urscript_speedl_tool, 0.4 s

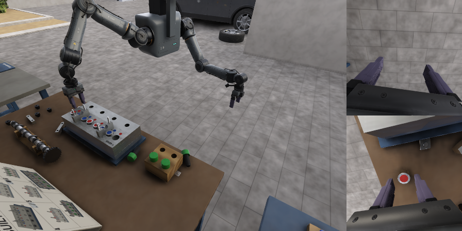R -547 615 899, 0 100 0, -56 0 -83, 47. L 487 794 1191, 0 100 0, 67 0 74, 94. Base. Camera 1526, 1 61 79, 100 -1 0

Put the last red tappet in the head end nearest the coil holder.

speedl(in_tool([-0.001, 0.001, 0.042, 0.00, 0.00, -0.02]), a=5) # right
rq_move(126) # right
speedl(in_tool([0.000, 0.000, 0.000, 0.00, 0.00, 0.00]), a=5) # left
rq_move(0) # left
set_base([0.000, 0.000, 0.000])
